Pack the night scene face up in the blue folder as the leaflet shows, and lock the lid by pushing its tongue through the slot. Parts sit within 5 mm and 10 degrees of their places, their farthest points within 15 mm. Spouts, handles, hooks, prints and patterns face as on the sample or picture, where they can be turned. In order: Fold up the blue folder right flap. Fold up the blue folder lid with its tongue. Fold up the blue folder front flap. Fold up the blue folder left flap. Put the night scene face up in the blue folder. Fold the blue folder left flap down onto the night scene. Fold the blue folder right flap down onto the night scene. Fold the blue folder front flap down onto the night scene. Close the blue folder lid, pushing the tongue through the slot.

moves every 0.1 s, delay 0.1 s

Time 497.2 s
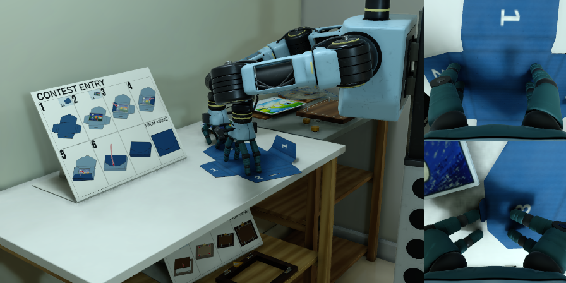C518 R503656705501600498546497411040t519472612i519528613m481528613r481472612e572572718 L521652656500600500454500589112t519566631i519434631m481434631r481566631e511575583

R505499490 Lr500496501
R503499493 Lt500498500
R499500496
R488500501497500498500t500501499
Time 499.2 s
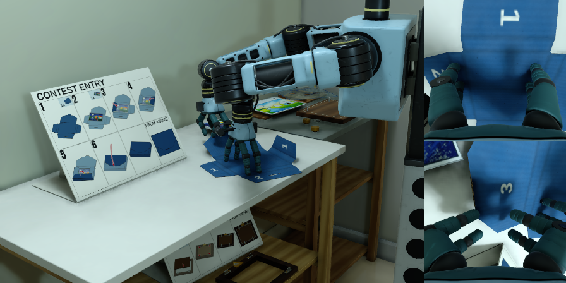C518 R500643697507599486546484413042t519470614i519528613m481528613r481471613e569568716 L521652656499600500454500589112t519566632i519434631m481434631r481566631e511575583

R511477478496500497500t500503497
R512480477496500497500 Lt500499500m500510503
R513482476496500498500
R513484478496500498500
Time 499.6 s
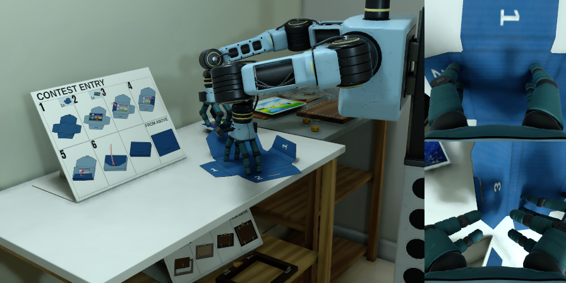C518 R503634691509598483546480413038t519474610i519528613m481528613r481471613e571564718 L521652656500600500454500589112t519566631i519434631m481434631r481566631e511575583

R512486484496501498500t500499502
R507489503t500498502 Lr500496501
R502494523497500499500t500498502 Li500508503
R498509539497500499500 Lt500498501
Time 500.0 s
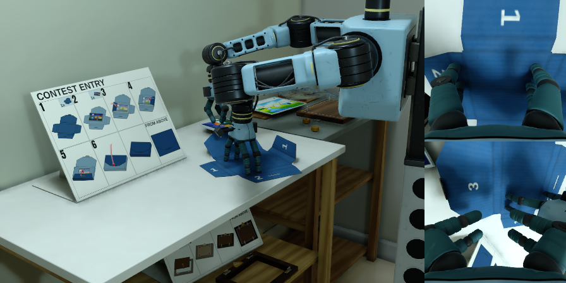C518 R507629686511597479545477414038t519474611i519528613m481528613r481471613e573562720 L521652655500600500454500589112t519566631i519434631m481434631r481566631e511575583

R497525544496500498500
R498539540495500497500
R499545532495500497500
R504541519495500498500
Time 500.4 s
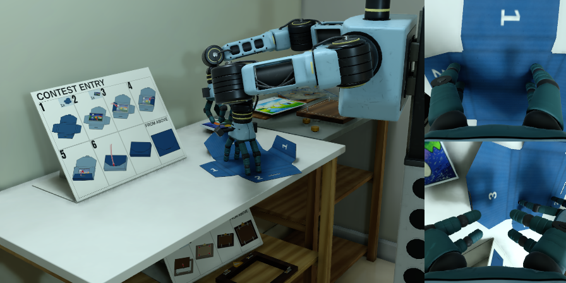C518 R506635699513596475544471415040t519472612i519528613m481528613r481471613e573566721 L521652655500600500454500589112t519566631i519434631m481434631r481566631e511575583

R509531508497500498500t500503497i500497497m500497497r500503497 Lt500498501r500496502
R517515497
R522502490
R525493486502500501500t500504499i500497498m500497498r500503498e522488523
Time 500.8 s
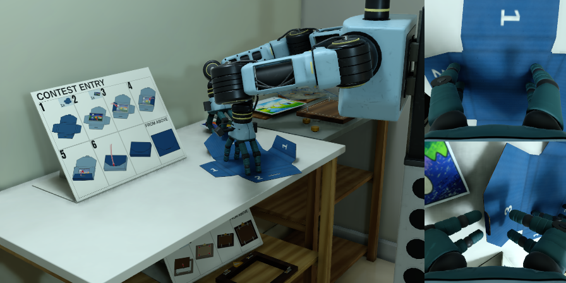C518 R509646703516594470543466417036t519474610i519527611m481526611r481473611e573573719 L521652656500600500454500589112t519566631i519434631m481434631r481566631e511575583

R524489486504500502500t500505500i500496499m500496499r500504499e520484521 Lm500509504
R522486486505500503500t500505500i500496499m500496499r500504499
R521486485506500503500t500505500i500495500m500495500r500505500
R520486483507500504500t500505500i500495500m500495500r500505500 Lm500509503
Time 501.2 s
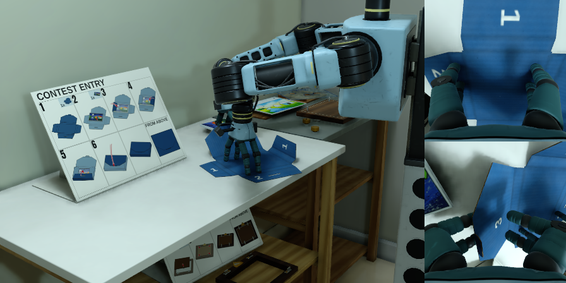C518 R517643699514596474544471415028t519479609i519523609m481523609r481477609e581568727 L521652656500600500454500589112t519566631i519434631m481434631r481566631e511575583

R518488481509500504500t500500499i500495500m500495500r500505500 Lt500498501
R515491482512500506500t500498500i500495500m500495500r500505500
R511495484514500507500t500498500i500495500m500495500r500505500
R507498489511500505500i500495500m500495500r500500499
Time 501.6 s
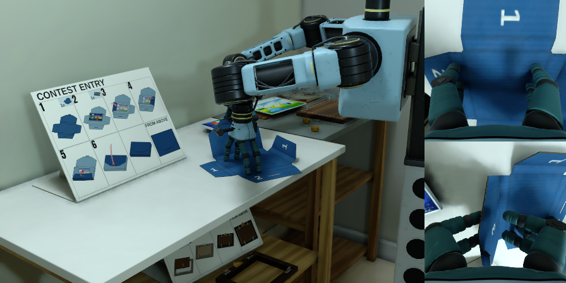C518 R523639693508598484545482413020t519481609i519518609m481518609r481482609e586563731 L521652656500600500454500589112t519566631i519434631m481434631r481566631e511575583

Ri500495500m500495500r500499500
Ri500495500m500495500
Ri500495500m500495500
Ri500495500m500495500 Lt500497501
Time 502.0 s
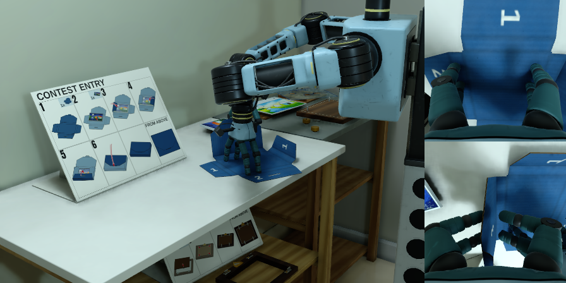C518 R525638691503600494546493411015t519480609i519512609m481512609r481482609e586561731 L521652656500600500454500589112t519566631i519434631m481434631r481566631e511575583

Ri500495500m500495500
Ri500495500m500495500 Li500508502
Rt500504498i500496497m500496497r500506497
Rt500507495i500493493m500493493r500511493 Lm500509502
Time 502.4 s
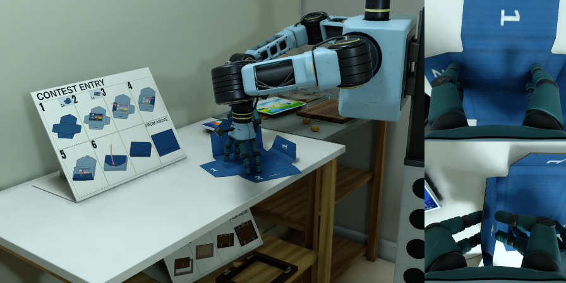C518 R525638691503600494546493411010t519480609i519507609m481506609r481482609e586561731 L521652656500600500454500589112t519566631i519434631m481434631r481566631e511575583

Rt500510493i500490489m500490489r500515489
Rt500507495i500492492m500492492r500511491
Rt500507496i500492495m500492495r500511493
Rt500505497r500510494
